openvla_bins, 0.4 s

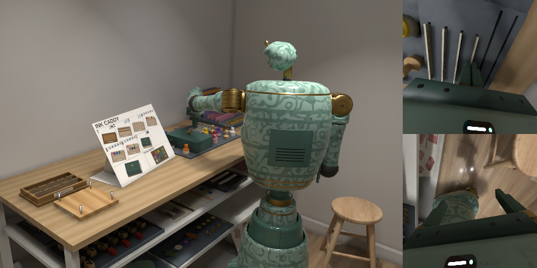R 607 266 2095, -2 95 32, 100 4 -5, 110. L -41 -46 2298, -2 95 32, -78 -22 59, 2. Base. Camera 1573, 2 -95 -32

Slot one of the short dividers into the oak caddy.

128 128 128 128 128 128 255 128 122 126 128 128 128 0 128 128 128
